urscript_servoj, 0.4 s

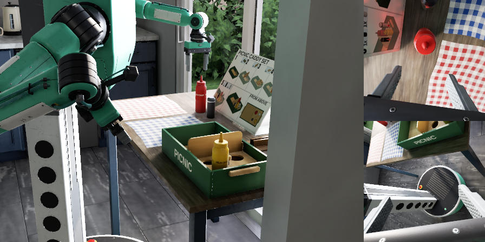R joints -47 44 71 125 124 -109 -25, 218 -465 293, 10 74 -66, 62 -57 -54, 110. L joints 92 105 -101 122 85 -83 -43, 336 549 196, -2 0 -100, -87 -50 2, 74. Torso joints 703. Base. Camera 476 -1405 630, -10 94 -33, 99 11 1
servoj([-0.8229, 0.7656, 1.2356, 2.1802, 2.1618, -1.9085, -0.4295]) # right
rq_move(0) # right
servoj([1.6061, 1.8366, -1.7715, 2.1356, 1.4815, -1.4500, -0.7453]) # left
rq_move(84) # left
set_torso([0.703])
set_base([0.000, 0.000, 0.0000])

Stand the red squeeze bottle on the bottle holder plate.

servoj([-0.8231, 0.7651, 1.2366, 2.1806, 2.1622, -1.9091, -0.4295]) # right
servoj([1.5545, 1.7291, -1.8187, 2.1324, 1.4403, -1.3601, -0.6359]) # left
set_base([0.000, 0.000, -0.0004])
